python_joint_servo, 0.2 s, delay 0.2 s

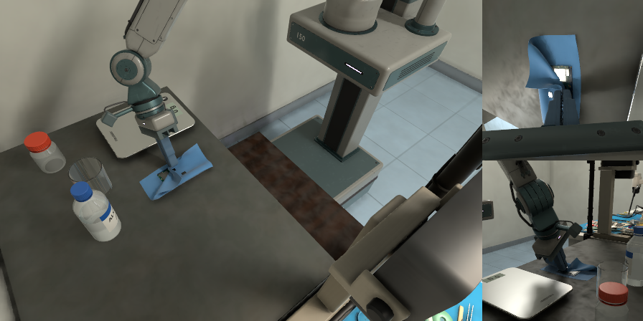R joints 9 66 5 72 33 50 -34, 682 45 26, 1 49 -87, 8 -87 -48, 2. Torso joints 527. Camera 839 505 588, -40 -50 -77, -80 60 2
arm.servo_j([0.151, 1.145, 0.084, 1.264, 0.571, 0.875, -0.596])
arm.gripper.move(0.002)
torso.move(0.527)

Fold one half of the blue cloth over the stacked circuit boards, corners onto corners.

arm.servo_j([0.205, 1.152, 0.138, 1.266, 0.612, 0.889, -0.644])
arm.gripper.move(0.000)
